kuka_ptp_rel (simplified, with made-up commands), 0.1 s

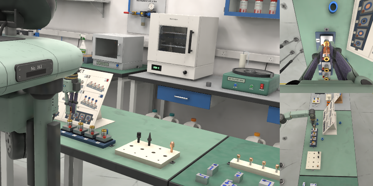R joints -51 106 90 62 76 98 -88, 825 210 115, 0 0 -100, 97 -23 0, 16. Torso joints 606. Base. Camera -605 -614 584, 92 31 -22, 34 -94 7

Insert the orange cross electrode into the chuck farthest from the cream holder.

PTP_REL {A1 -0.08, A2 -0.14, A3 0.07, A4 0.19, A5 0.07, A6 -0.17, A7 -0.08}
GRIP(9.0)
